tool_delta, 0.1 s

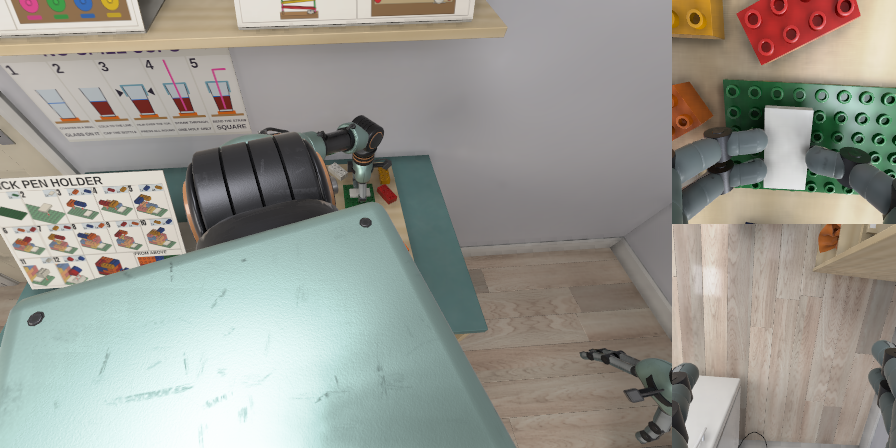R 552 696 73, -2 100 3, -23 -4 97, 126, tips 0 -75 146, 12 74 147, -12 74 147. L 73 752 635, 0 100 3, 6 3 -100, 25, tips 0 23 130, 12 -19 131, -12 -19 131. Base. Head 71 55. Camera 1581, 0 83 57, 100 0 0

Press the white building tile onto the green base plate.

R500500500i500500500m500500500 L500500501500499500486t500494497i500505498m500506497 B500500500
